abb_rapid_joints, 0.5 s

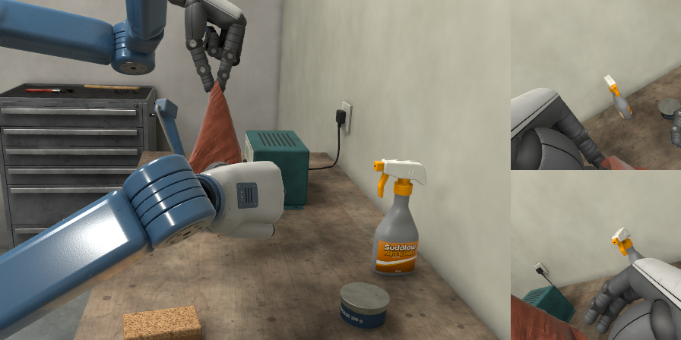R joints 26 19 -8 98 79 -71 28, 745 -78 195, -24 90 -37, 97 26 -1, 32, tips 21 40 176, 34 94 178, 9 94 178, -14 57 94, -30 55 85. L joints 74 33 -54 117 52 -104 72, 712 81 346, 2 -14 -99, -100 -9 0, 0, tips 21 -56 177, 23 -75 179, 9 -64 89, -14 -61 80, -31 -59 72. Torso joints 468. Camera 762 -856 469, 3 95 -30, 100 -2 4
T_ROB_R: MoveAbsJ [25.6,18.9,-7.6,98.2,78.9,-70.8,28.5], vmax, fine, tool0;
T_ROB_R: g_MoveTo 32.1;
T_ROB_R: Set_thumb [21.3,40.2,176.2];
T_ROB_R: Set_index [33.9,93.6,177.6];
T_ROB_R: Set_middle [8.9,93.6,177.9];
T_ROB_R: Set_ring [-14.0,56.7,93.5];
T_ROB_R: Set_little [-30.2,55.1,84.8];
T_ROB_L: MoveAbsJ [73.9,33.0,-53.9,116.8,51.5,-104.0,72.2], vmax, fine, tool0;
T_ROB_L: g_MoveTo 0.0;
T_ROB_L: Set_thumb [21.3,-56.4,177.2];
T_ROB_L: Set_index [23.2,-75.1,178.9];
T_ROB_L: Set_middle [9.1,-64.3,88.8];
T_ROB_L: Set_ring [-14.2,-61.2,79.6];
T_ROB_L: Set_little [-31.0,-59.1,72.1];
Set_torso [468.1];

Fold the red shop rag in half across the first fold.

T_ROB_R: g_MoveTo 32.2;
T_ROB_R: Set_thumb [21.3,39.7,176.2];
T_ROB_R: Set_index [34.0,93.6,178.1];
T_ROB_R: Set_middle [8.8,93.9,178.0];
T_ROB_R: Set_ring [-14.0,57.2,92.7];
T_ROB_R: Set_little [-29.9,55.0,84.8];
T_ROB_L: Set_thumb [22.3,-74.0,171.5];
T_ROB_L: Set_index [26.2,-56.0,171.9];
T_ROB_L: Set_middle [9.2,-64.3,88.8];
T_ROB_L: Set_ring [-14.3,-61.6,79.2];
T_ROB_L: Set_little [-30.4,-59.1,72.1];
